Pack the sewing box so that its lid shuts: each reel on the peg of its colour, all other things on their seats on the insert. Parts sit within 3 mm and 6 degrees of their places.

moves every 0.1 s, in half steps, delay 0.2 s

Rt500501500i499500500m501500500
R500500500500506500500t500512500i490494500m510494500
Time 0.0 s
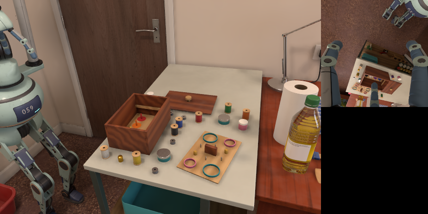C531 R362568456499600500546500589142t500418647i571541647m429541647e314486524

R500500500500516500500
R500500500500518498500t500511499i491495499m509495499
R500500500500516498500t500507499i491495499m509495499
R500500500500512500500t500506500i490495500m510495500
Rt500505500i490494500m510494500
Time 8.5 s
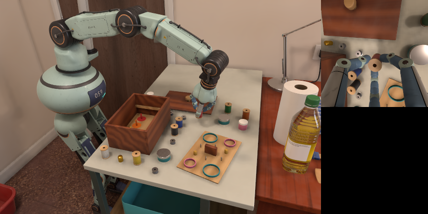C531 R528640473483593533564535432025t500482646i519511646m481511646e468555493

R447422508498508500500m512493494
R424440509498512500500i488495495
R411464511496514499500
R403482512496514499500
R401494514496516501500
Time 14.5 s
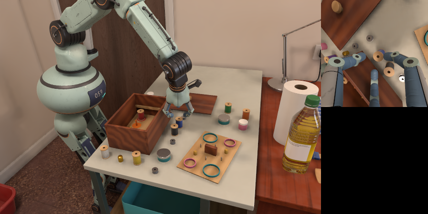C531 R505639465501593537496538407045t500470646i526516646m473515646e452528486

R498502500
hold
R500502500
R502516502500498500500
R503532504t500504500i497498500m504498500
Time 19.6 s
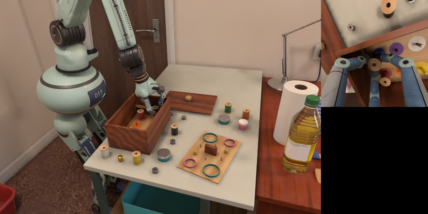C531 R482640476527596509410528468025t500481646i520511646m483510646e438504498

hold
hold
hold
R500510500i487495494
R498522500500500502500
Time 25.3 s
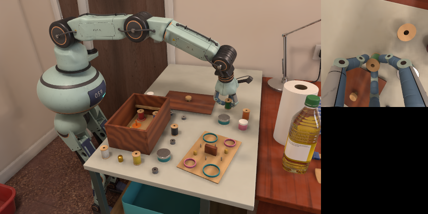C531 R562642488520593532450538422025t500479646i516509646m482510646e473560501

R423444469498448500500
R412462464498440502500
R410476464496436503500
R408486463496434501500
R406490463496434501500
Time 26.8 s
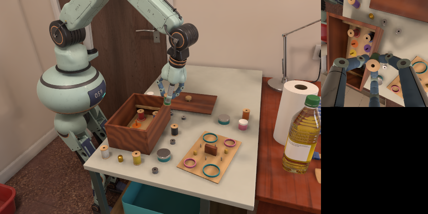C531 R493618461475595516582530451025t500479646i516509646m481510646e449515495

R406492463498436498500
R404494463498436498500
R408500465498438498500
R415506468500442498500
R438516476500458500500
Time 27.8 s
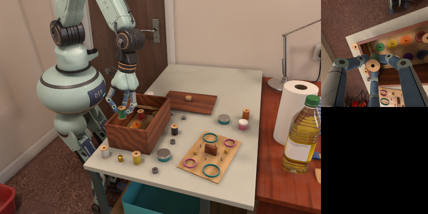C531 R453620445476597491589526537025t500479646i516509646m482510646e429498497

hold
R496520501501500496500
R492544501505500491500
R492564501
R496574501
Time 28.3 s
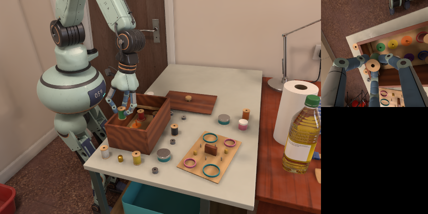C531 R453622445476597490589526537025t500479646i516509646m482511646e430499497

R498568502
R500550500
R500538500
R500528500
R500516502
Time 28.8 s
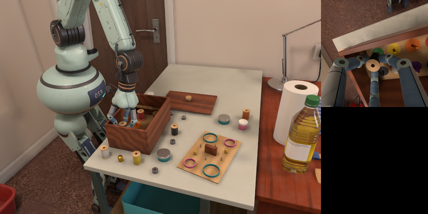C531 R452639446479597492590523537025t500479646i516509646m482511646e435507489

hold
Ri489495495m510495496
hold
hold
hold
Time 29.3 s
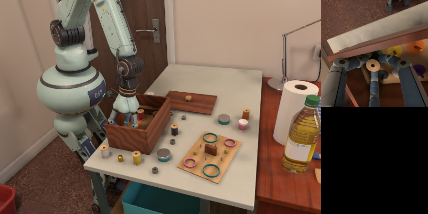C531 R452643446479597492590523537025t500479646i516509646m482511646e437509488

R500510500m511494495
R498520500
R498524500
R500520500t500506498i492495496m509496496
Rt500502499i497498499m503499499
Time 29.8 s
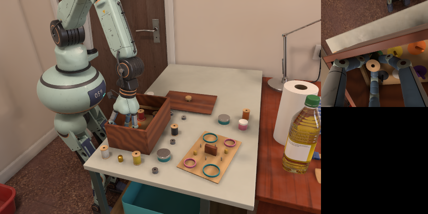C531 R452645446479597492590523537025t500479646i516510646m481510646e437511487

R502502500t500499500i501501500m499501500
Rt500498500i501501500m498501500
R500496500t500499500m499500500
R500468500t500498500i501501500m498501500
R502436500
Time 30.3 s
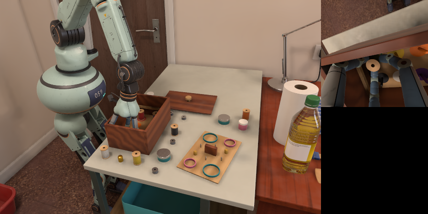C531 R452647446479597492590523537028t500477646i517510646m480511646e438512486

R510412503500496500500t500499500i501501500m499501500
R525404505500492502500t500496500i508504500m495503500
R554416509501484504500t500495500i508504500m495503500
R579438513499476506500t500495500i507504500
R597462515499472510500i504502500
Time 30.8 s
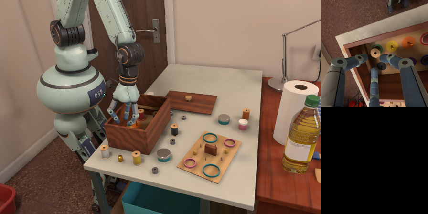C531 R455629446479597491589523540033t500475646i519512646m478512646e433502494

R605482517499468510500
R610498519499466510500
R607510517497468510500
R599530516499470510500
R587548516499474508500
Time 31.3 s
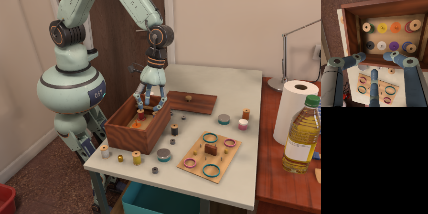C531 R480620450474595484573530561045t500470646i527515646m474515646e443506500

R562564511499482506500
R541574506501488504500
R519566503500494500500
R504552501
R498526500
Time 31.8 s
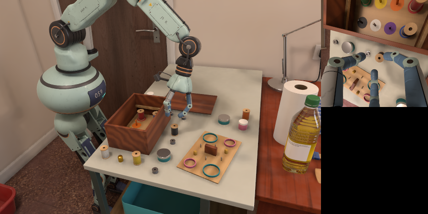C531 R500633453470593478556536575045t500470646i527515646m474515646e458523501

hold
R500500500500500500500
hold
hold
R500518498
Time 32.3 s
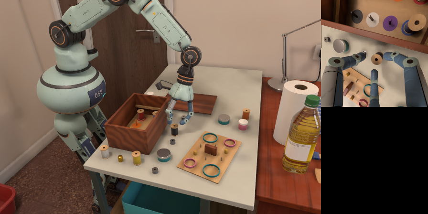C531 R501640454470593478556536575045t500470646i527515646m474515646e461528500

R500536498t500504500i496498500m504498500
R500540498
R502532500i496498500
R500520500t500503500i496498500m504498500
R500506500t500503500i496498500m504498500
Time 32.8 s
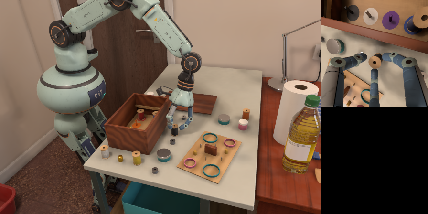C531 R501646453470593478556536575040t500472646i525514647m476514646e462531499

Rt500503500i496498500
Rt500503500i496497500m504498500
Rt500503500i496497500m504498500
Rt500504500i496497500
R500496500t500501499i496498498m503498498
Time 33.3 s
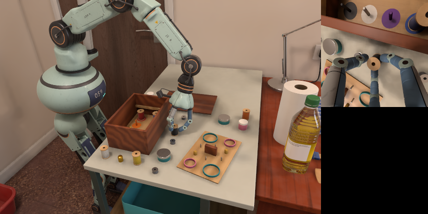C531 R501648453470593478556536575030t500477646i519511647m480511646e463533498

R500470500t500505498i492496496m507496496
R500440500t500508496i487493493m512493494
R500414500i488494494
R498402498500498500500
R491400495500490500500
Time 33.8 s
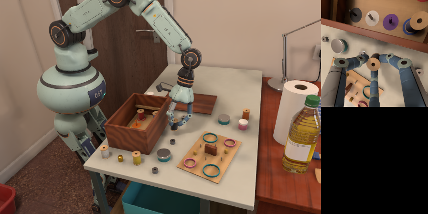C531 R501640453471593478556536575025t500478646i517510646m482510646e461529499

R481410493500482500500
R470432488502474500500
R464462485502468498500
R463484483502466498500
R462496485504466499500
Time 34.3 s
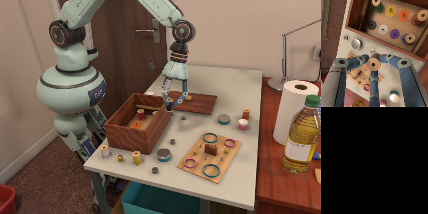C531 R496617451475593474543535583025t500479645i517510646m482510646e451512503

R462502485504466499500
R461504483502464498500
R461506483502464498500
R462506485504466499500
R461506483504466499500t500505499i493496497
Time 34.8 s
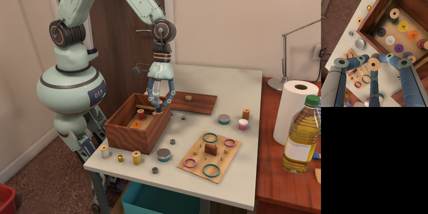C531 R486617447487594470514532594024t500479645i517510646m483509646e441503504

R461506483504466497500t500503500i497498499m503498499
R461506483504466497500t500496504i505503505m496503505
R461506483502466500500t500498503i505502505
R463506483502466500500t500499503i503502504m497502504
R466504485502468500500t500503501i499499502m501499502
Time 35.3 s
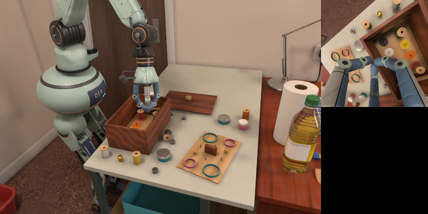C531 R476619442497596471484528595008t500485645i509505643m491505644e434498502

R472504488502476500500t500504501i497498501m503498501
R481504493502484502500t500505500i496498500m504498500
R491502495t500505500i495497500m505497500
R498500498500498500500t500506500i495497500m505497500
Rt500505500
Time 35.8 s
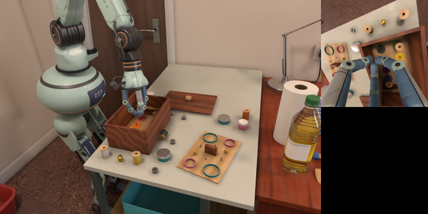C531 R469620440503596473463526589006t500488647i509505647m491505647e428496500

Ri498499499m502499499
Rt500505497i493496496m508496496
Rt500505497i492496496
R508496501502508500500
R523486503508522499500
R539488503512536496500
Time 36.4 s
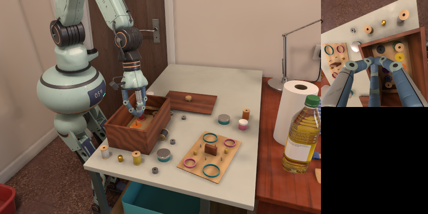C531 R468620439504596473463526589000t500492647i506503648m494503648e428496500

R551506505514548496500
R557522504514554498500
R559530506514556500500i494496496m507496496
R559532506514558500500
R557534506512558502500
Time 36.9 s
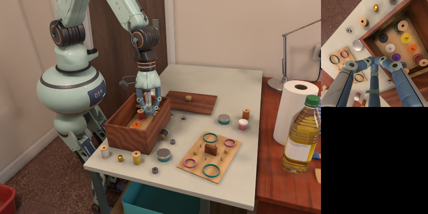C531 R479620440498598482497518598000t500492647i506503648m494503648e435502497

R557536504511558505500m506496496
R559538504509558505500
R557540506509556505500t500501499i497498498m503498498
R553544505507554507500t500488500i510506500m490506500
R543544504505544507500t500475500i524514500m476514500
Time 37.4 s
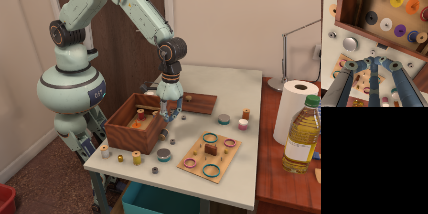C531 R496631442488599498553508584000t500492647i506503647m494503647e448518491

R529540504503530506500t500473499i528516499m472516499
R514528502502516502500t500479499
R504514499m489507499
hold
Ri501501500
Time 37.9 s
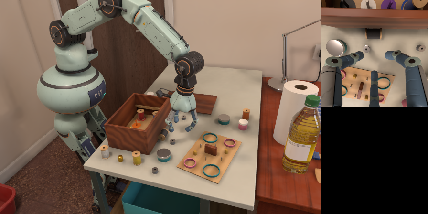C531 R505640444484598506576508565058t500463646i532518646m468518647e456535486

hold
hold
R477510507500502500500
R455522512
R455530512
R465536511
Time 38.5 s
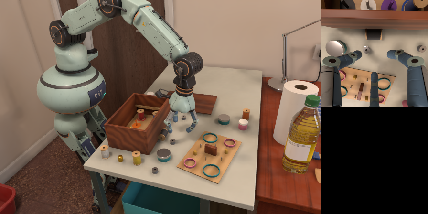C531 R503641444484598506576508565063t500461646i535520646m465520647e456534486

R481536507
R490532503498500500500
R496522501
hold
hold
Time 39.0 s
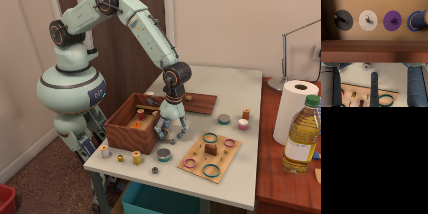C531 R495649446484599506576508565063t500461646i535519646m465520647e455533485

R500500500t500505500i495498500m505497500
Rt500501500i498499500m502499500
Rt500505500i494497499m507496499
Rt500504500i496498500m504498500
Rm504498500
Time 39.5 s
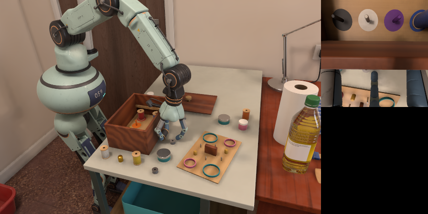C531 R495651446484599506576509565058t500463646i532518646m468518647e455534485

Rt500504501i497498501m504498501
Rt500501500i499500500m501500500
Rt500504499i495497499m505497499
Rt500507498i491494497m509495497
Rt500509497i488492496m511493496
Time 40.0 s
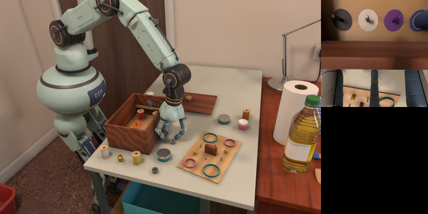C531 R495651446484599506576509565048t500468647i528517647m473516647e455534485

Ri490492496
Rt500511497i490490496m507496497
Ri491489496m504498499
Rt500510498i492489497m502499500
Rt500508498i494489497m499501501
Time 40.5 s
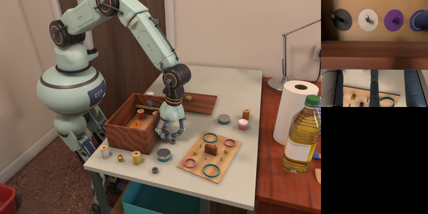C531 R495651446484599506576509565035t500470646i524518646m485508642e455534485

R502498500t500505499i498491499m494503503
R508486497t500503499i500492499m493504503
R514472496500500502500t500503499i500494499m493504502
R516468496t500502499i499495499m495503501
R516472496i498497499
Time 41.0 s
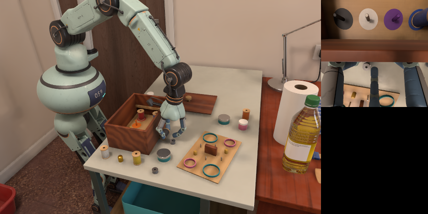C531 R496649446484599506576509564040t500469647i526516647m481511645e455533485

R510484497t500503499i496496499m499501500
Rt500507498i492494497m504498499
Rt500510497i488491495m508495497
Rt500511497i488490495m509495497
Rt500509497i491490496m504498498
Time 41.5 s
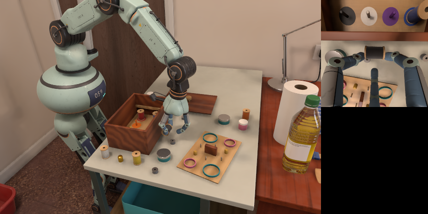C531 R498644445483598506576509564041t500469646i526516647m479512645e455533486

R508502503500510500500t500506498i495491498m499501501
R519506507500520500500t500504499i498492499m495503502
R526508510500528500500t500503499i499493499m494503502
R528508512500532500500t500503499i499495499m495503502
R528508512500534500500t500502499i499496499m496502501
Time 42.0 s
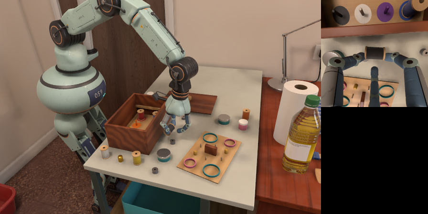C531 R500645446484598507580509559037t500470646i525517646m483510644e456534486

R528510512500534500500t500503499i497496499
R530510512500532500500t500505499i494494498m501499500
R528508512500530500500t500508498i490492496m506497498
R520506509500524500500t500510497i488490495m508495497
R513506506500518500500t500509497i490491496m505497498
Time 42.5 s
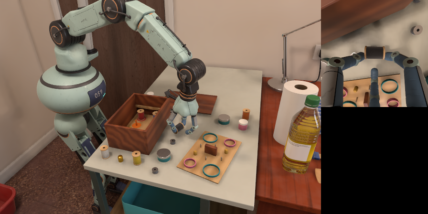C531 R509648450486598512595510529042t500469647i527516647m479512645e459540487

R507512503t500507498i495492498m499500500
R502516500t500505499i498492499m496503502
R500514498t500503499i499493499m494503502
R500510500i499495499m495503502
R500504500t500502499i499496499m496502501
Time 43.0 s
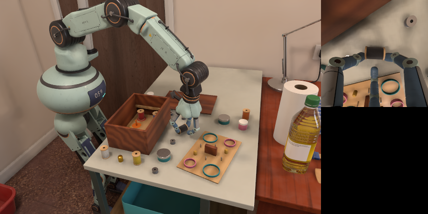C531 R511651451487598513598510518039t500469647i526517647m482510644e460543487

hold
Rt500506498i495494498m502499499
Rt500510497i490492496m507496497
Rt500511496i488491495m509495496
Rt500511497i488490495
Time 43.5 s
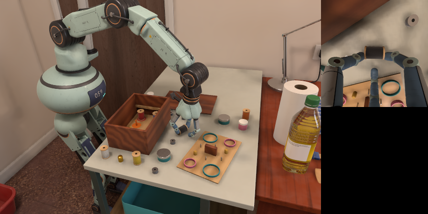C531 R511651451488598513598510518042t500469646i527516647m478512645e460544486

Rt500505499i495494498m501500500
Rt500499500i502499500m495503502
Rt500497500i504500500m492504502
Rt500495500i505501500m492505502
Rt500492500i508502500m488507502
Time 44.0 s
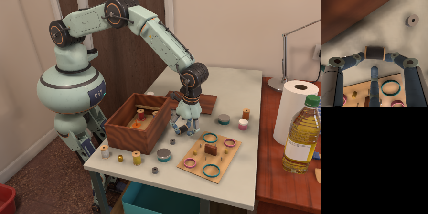C531 R511651451487598513598510518039t500469646i526517646m483510643e460544486

Rm489506502
Rt500497500i504501500m491505501
Rm495503501
R500486502496498503500t500499500i501501500m496503501
R501462504493492505500m497502501
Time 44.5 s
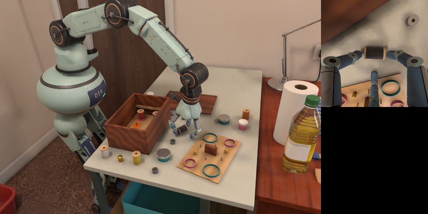C531 R511651451487598513598510518059t500461646i533519646m470517646e460544486

R501454508489486508500t500505500i496498500m504498500
R500466512484480512500t500505500i496498500m504497500
R500482514480476517500
R500494512480474519500t500505500i496498500m504498500
R502498512481474521500i496498500
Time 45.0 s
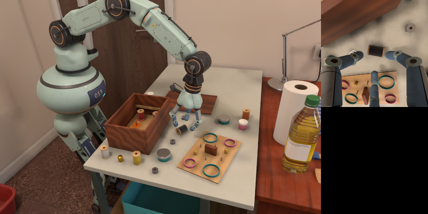C531 R511643452479598501594520528055t500465646i531518646m470517646e461538491

R500500512483476521500t500503499i496498499m504498499
R500502514483476521500t500501500i498499500m501499500
R500502514483476523500t500503499i497498499m504497499
R500502512485478524500t500499501i501500501m499500501
R499502510485480524500t500503499i496497499m504498499
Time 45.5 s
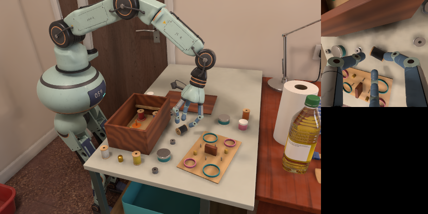C531 R511643455464591478579542544046t500469646i527516646m474515646e467540500

R499504510487482520500t500499501i501500501m498501501
R499502508490486516500
R499500506495492511500
R500500502m499501500
hold
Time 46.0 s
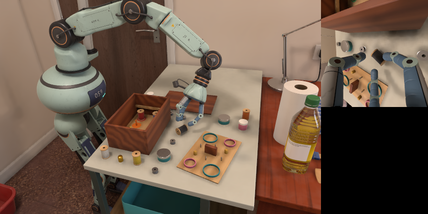C531 R510643457453579461562561549045t500469647i526515646m474515647e472546506

hold
R500518498500502500500
R500534498500504500500
R500538498500504500500
R502530498
